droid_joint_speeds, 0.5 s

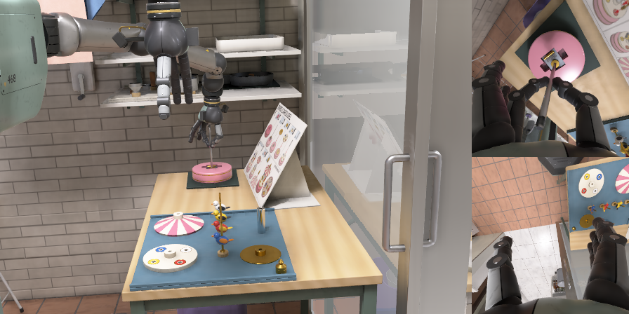R joints 138 30 -119 112 -72 37 77, 474 -152 443, 0 0 -100, 0 100 0, 126, tips 0 -75 145, 23 74 147, 0 74 147, -23 74 147. L joints 87 57 -133 33 -65 29 -144, 451 741 143, -10 9 -99, 79 -60 -14, 1, tips 0 11 144, 23 -78 145, 0 -8 146, -23 -78 145. Torso joints 871. Base. Camera 634 -1063 591, -5 96 -27, 100 4 -4

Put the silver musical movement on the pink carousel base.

[0.00, 0.00, 0.00, 0.00, 0.00, 0.00, 0.00, 0.00, 0.000, 0.000, 0.000, 0.000, 0.000, 0.000, 0.000, 0.000, 0.000, 0.000, 0.000, 0.000, -0.03, -0.04, -0.04, -0.08, 0.00, 0.08, -0.02, 0.97, 0.000, 0.037, 0.017, 0.000, 0.000, 0.000, 0.000, -0.056, 0.032, 0.000, 0.000, 0.000, 0.000, 0.000, 0.000, 0.000]
